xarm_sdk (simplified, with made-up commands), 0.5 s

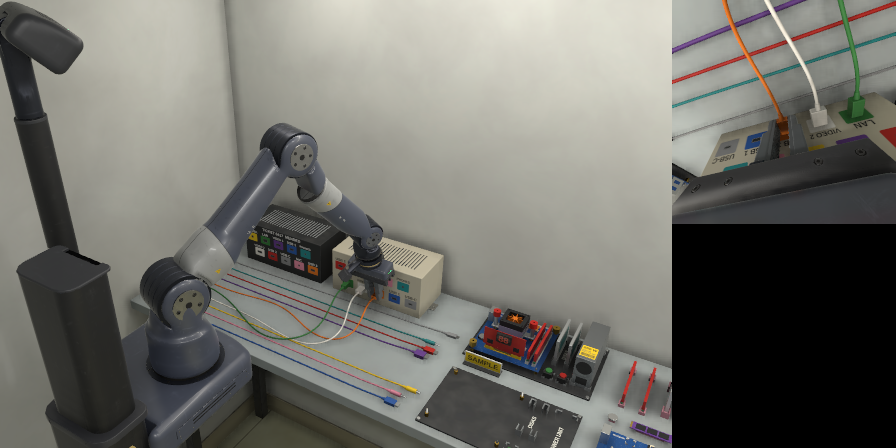R 580 -170 848, 26 0 -97, 1 100 0, 15. Base. Camera -653 -840 1825, 74 47 -48, 54 -84 -1
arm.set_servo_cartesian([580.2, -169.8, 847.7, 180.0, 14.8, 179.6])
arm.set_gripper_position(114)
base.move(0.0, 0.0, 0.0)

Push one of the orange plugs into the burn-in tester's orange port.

arm.set_servo_cartesian([578.8, -169.8, 847.8, 180.1, 15.0, 179.6])
arm.set_gripper_position(230)
base.move(-0.2, 0.0, 0.0)
